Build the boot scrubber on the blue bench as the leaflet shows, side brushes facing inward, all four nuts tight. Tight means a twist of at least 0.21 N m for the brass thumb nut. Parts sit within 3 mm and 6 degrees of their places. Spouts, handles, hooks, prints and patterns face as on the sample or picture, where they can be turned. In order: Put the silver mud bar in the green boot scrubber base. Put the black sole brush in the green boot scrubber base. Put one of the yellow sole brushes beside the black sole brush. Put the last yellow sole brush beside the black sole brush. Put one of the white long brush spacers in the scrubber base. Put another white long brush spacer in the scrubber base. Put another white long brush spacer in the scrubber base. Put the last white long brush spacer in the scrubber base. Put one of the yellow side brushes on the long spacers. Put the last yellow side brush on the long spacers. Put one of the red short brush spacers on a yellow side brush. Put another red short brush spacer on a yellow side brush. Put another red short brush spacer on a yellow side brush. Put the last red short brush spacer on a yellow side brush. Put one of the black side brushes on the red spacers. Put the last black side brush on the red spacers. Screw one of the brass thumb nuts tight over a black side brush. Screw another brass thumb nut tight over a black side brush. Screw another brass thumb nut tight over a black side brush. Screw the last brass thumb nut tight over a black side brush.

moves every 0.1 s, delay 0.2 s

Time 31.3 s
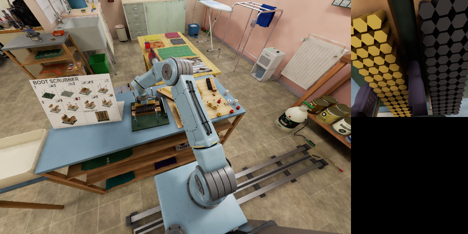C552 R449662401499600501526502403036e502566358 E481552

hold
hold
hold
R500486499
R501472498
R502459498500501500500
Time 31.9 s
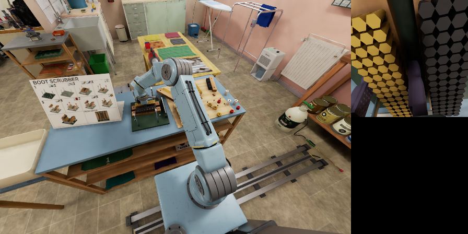C552 R449662401500600501526501403044e501566358 E481552

R505456497500504500504
R517466490500514500500
R531480483500524500500
R538493480499530500500
R539501479499532500500
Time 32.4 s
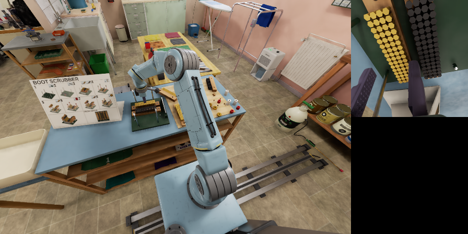C552 R452643399500600502516502401048e506554351 E481552

R539505479500531500500
R540505478500532500500
R540504478500532500500
R539504480500531499500
R539504479499531499500
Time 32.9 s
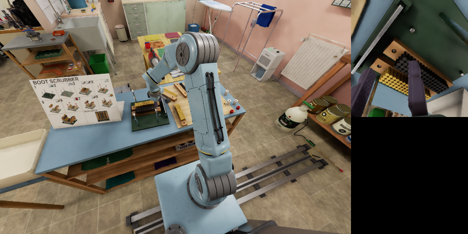C552 R474643387500600502458501409048e515540339 E481552

R539505478499531500500
R539506479500530500500
R538508480500530500500
R528513485500523500500
R517517491500514500500
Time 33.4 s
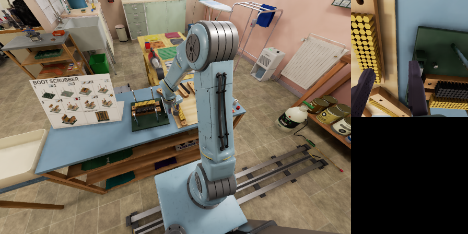C552 R495646375500600501414501449048e521532329 E481552

R507512496
R502504499
hold
hold
R499500510
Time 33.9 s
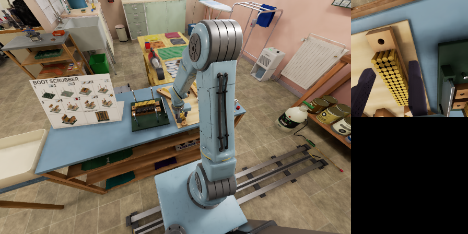C552 R504651371500600502404500470048e522532330 E481552

R499500522
R499500533
R499502537
R499511527
R499519511
